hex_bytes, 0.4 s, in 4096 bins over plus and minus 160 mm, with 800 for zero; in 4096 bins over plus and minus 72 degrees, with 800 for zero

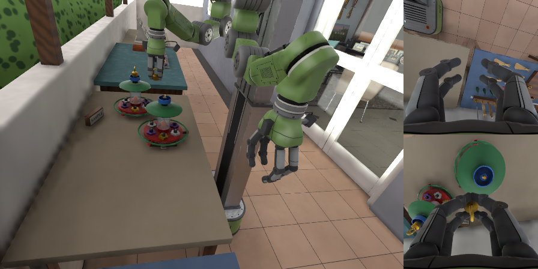R -149 320 900, 0 100 1, 5 1 -100, 0, tips 19 -3 146, 18 4 146, -18 6 146, -18 -4 146. L 196 328 392, 0 100 0, 39 0 -92, 36, tips 18 26 147, 18 -26 147, -18 -26 147, -18 26 147. Base. Camera 611, 7 54 84, 99 -13 0

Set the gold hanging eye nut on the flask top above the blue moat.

8177F67F77FE7FC800FFF8008008008008008008008008008008008008177FE7F97FF7FC800B688008008008008008008008008008008008007F37FC800
